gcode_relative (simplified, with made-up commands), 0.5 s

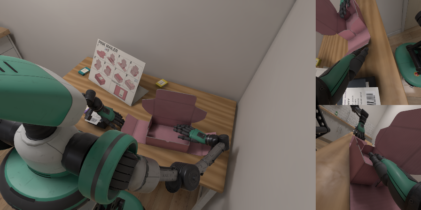R 434 -369 11, -4 43 -90, 25 88 41, 29, tips 55 104 75, 27 144 97, 4 153 102, -17 145 97, -39 122 86. L 341 82 38, -9 23 -97, -35 90 24, 29, tips 55 -104 74, 27 -143 97, 4 -153 102, -17 -145 97, -40 -123 85. Base. Camera -160 -376 937, 64 20 -74, 37 -93 6

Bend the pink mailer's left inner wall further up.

T1 G91 G1 X0.0 Y0.0 Z0.0 A0.0 B0.0 C0.0 S30.2
T1 M100 (thumb) 4.1 -1.7 0.5
T1 M100 (little) -1.0 0.2 -0.4
T2 G91 G1 X8.0 Y-40.0 Z12.6 A-7.9 B-3.5 C-0.8 S29.1
T2 M100 (middle) 1.1 1.3 1.9
